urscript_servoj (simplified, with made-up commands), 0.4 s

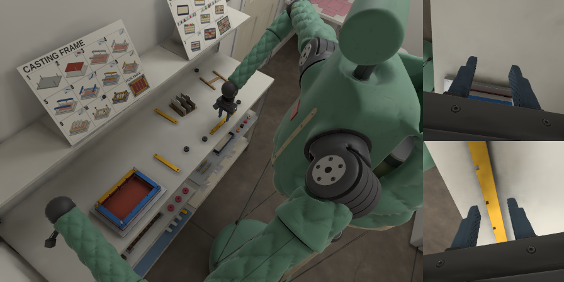R joints 9 85 -64 122 48 -50 -11, 357 -511 859, 0 0 -100, 89 -46 0, 39. L joints 40 37 -49 85 52 -91 -82, 816 299 936, 0 0 -100, 90 -43 0, 46. Torso joints 941. Base. Camera 389 625 2027, 1 -63 -78, -98 -15 12
right: servoj([0.1604, 1.4762, -1.1196, 2.1278, 0.8346, -0.8737, -0.1925])
right: rq_move(164)
left: servoj([0.6912, 0.6517, -0.8481, 1.4887, 0.9031, -1.5894, -1.4358])
left: rq_move(149)
set_torso([0.941])
set_base([0.000, 0.000, 0.0000])

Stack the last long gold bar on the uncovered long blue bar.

right: servoj([0.1501, 1.4415, -1.1242, 2.0966, 0.8127, -0.8703, -0.1765])
right: rq_move(168)
set_base([0.000, 0.000, -0.0002])
